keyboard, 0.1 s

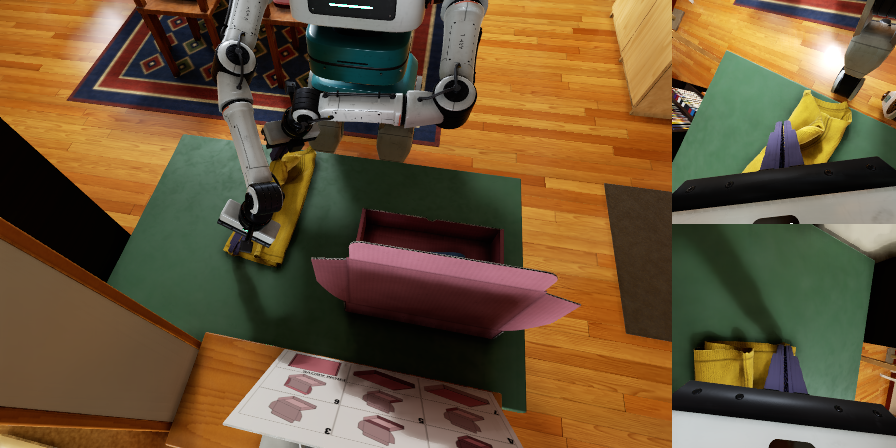R -301 879 426, -48 88 0, -84 -46 28, 3. L -203 821 673, -43 88 21, 84 31 45, 3. Base. Camera 903, -4 87 49, 100 5 0

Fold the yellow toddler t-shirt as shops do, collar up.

R> x2 L> a6 w1 i2 q3 x2
